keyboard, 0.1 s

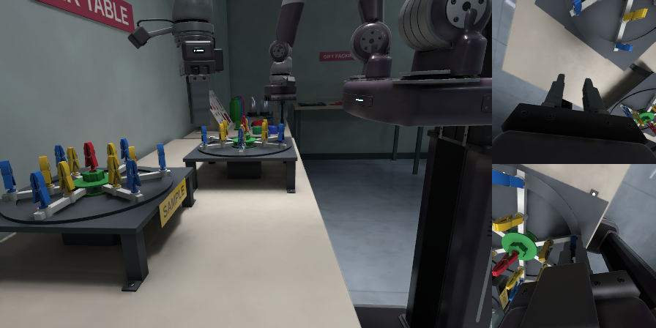R 111 131 980, -1 100 0, 91 1 42, 11. L -84 57 526, 1 100 0, -29 0 96, 36. Base. Camera 291, -1 27 96, 100 3 0

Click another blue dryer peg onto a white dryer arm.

R> z23
